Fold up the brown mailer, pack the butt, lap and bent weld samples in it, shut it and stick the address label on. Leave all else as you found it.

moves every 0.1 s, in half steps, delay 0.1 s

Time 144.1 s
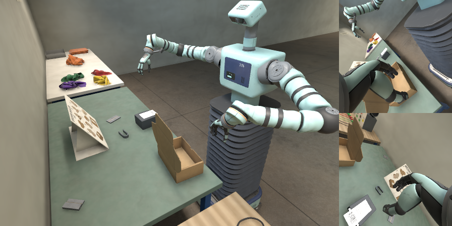C530 R456605560500600500435500424048t512509604i518570605m504570605e517585629 L550640429500600500548500412048t513491604i517430605m503430605e630600394

R502548501e506514506 L502550501e497544494
R504542500e504518505 L503544499e498542495
R504538500500500500500e504520502 L503538499e498538495
R504536502e502518501 L502536501e498536495
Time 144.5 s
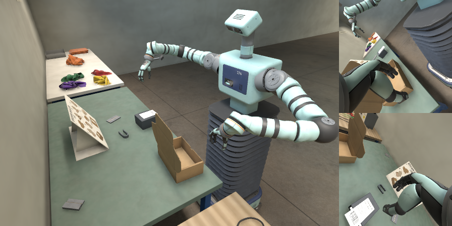C530 R456615560501600500435501424048t512509604i518570605m504570605e518588630 L550650429501600501548500412048t513491604i517430605m503430605e629607393

R502532501e502518501 L502532501e497534494
R502534501e501518498 L502534501e498534495
R504534502e501520498 L502532501e498532495
R504530502e500526500 L502530501e498530495
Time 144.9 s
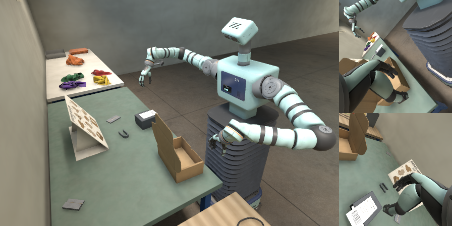C530 R456623560501600500435501424048t512509604i518570605m504570605e519592630 L550659429501600500548500412048t513491604i517430605m503430605e629615392

R504526502e496532498 L504528502e498530495
R504526502e496538498 L504528500e499528493
R505526503e494552499 L502526501e498528492
R506516501e492552498 L502518501499500502500e498524492
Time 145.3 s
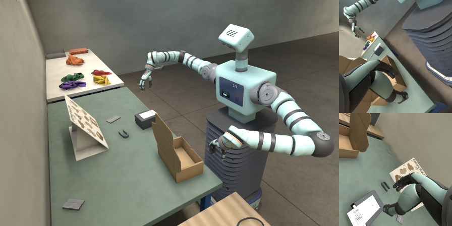C530 R456630560501600500435501424048t512509604i518570605m504570605e519599630 L550666429501600500548500412048t513491604i517430605m503430605e629621391

L502504501
hold
R505494503
hold
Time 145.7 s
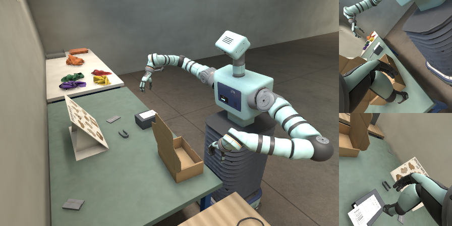C530 R456633560501600500435501424048t512509604i518570605m504570605e518606630 L550668429500600500548500412048t513491604i517430605m503430605e629624389

hold
hold
B500499503
B500496509
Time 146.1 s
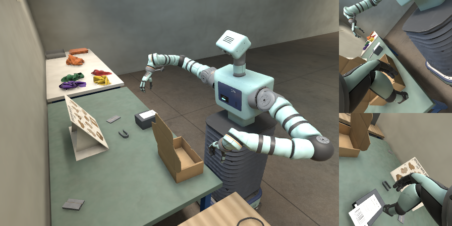C530 R456633560501600500435501424048t512509604i518570605m504570605e518606630 L550668429500600500548500412048t513491604i517430605m503430605e629624390

B499493516
B498491523
B498488530
B499485536
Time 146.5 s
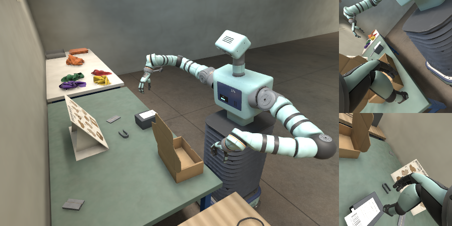C530 R454633555501600500438501421048t512509604i518570605m504570605e513606629 L554668429500600500552500415048t513491604i517430605m503430605e635624393

L502498501 B498482543
B498480548
B498478554
B498476559
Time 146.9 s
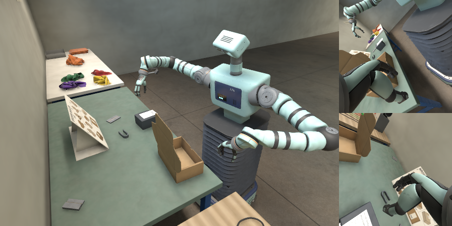C530 R448633542501600500449501414048t512509604i518570605m504570605e497606623 L563668430500600500563500422048t513491604i517430605m503430605e648624405

B497474564
B497472568
B498470572
B498469575
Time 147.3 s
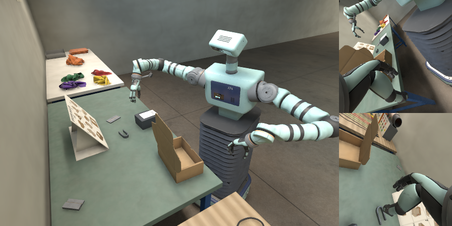C530 R443633522501600501467501406048t512509604i518570605m504570605e475606610 L578668434500600500577500436048t513491604i517430605m503430605e666624426

B497468578
B497467580
B497466581
B498466582
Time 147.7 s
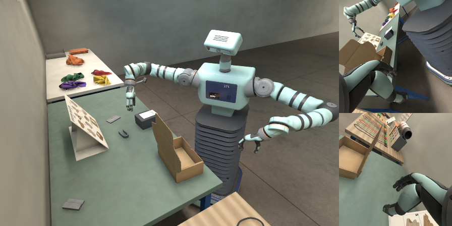C530 R441633496500600501490501401048t512509604i518570605m504570605e452606589 L593668442500600500590500456048t513491604i517430605m503430605e681624456

B498466583
B497466583
B497466581
B498467579
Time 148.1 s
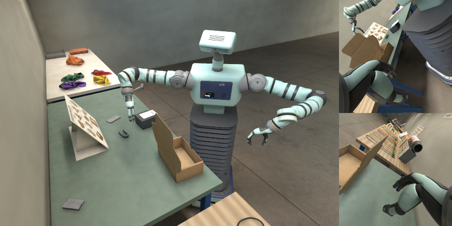C530 R447633469500600501516501401048t512509604i518570605m504570605e433606562 L607668455500600500598500480048t513491604i517430605m503430605e689624491

B498468578
B497469576
B497470572
B498472568
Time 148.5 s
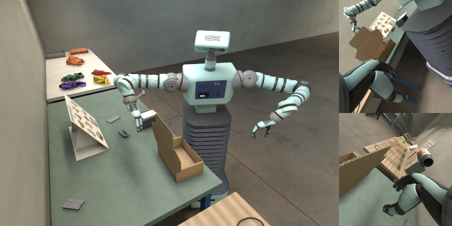C530 R460633442500600501541501409048t512509604i518570605m504570605e421606525 L618668473500600500600500507048t513491604i517430605m503430605e686624532

B498474564
B498475560
B498478554
B498480549
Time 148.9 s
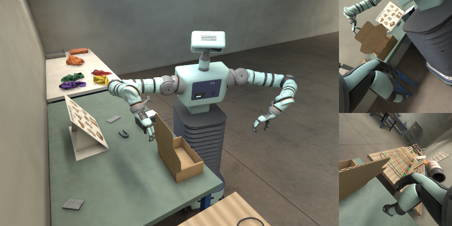C530 R472633428500600501556501417048t512509604i518570605m504570605e420606506 L623668485500600500597500524048t513491604i517430605m503430605e681624551

B498482543
B498485537
B498488530
B499490523
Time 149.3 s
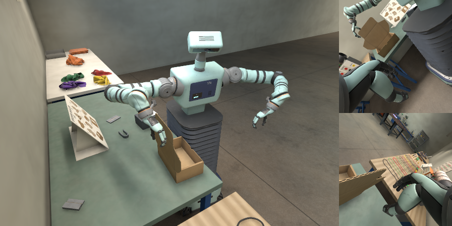C530 R483633418500600501567501426048t512509604i518570605m504570605e421606488 L625668495500600500593500537048t513491604i517430605m503430605e673624569

B499493517
B499496510
hold
hold
